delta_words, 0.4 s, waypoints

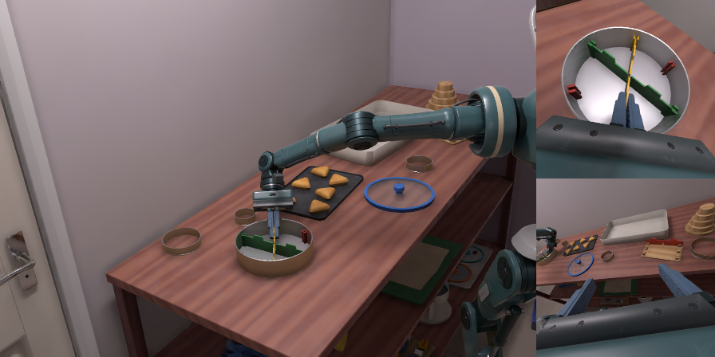R 872 595 1758, -83 45 33, 41 9 91, 110. L -41 829 1334, -1 68 -73, -100 0 2, 2. Base. Camera 864, -3 44 90, 100 7 0

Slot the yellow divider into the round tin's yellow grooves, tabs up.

L down 1 away 1 tipaway 0 open 18 B500500500
